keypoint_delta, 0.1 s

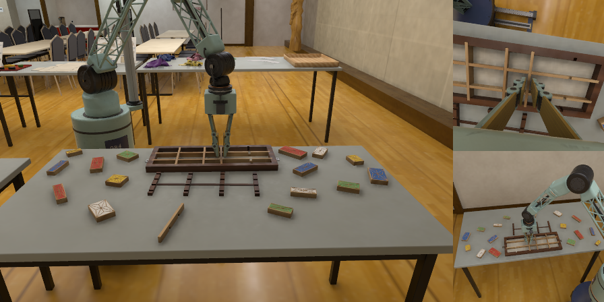R -24 535 1210, 0 100 0, 100 0 2, 16. Base. Camera 585, 0 41 91, 100 0 0

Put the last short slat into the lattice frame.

R495487486494500500506500500 B500500500
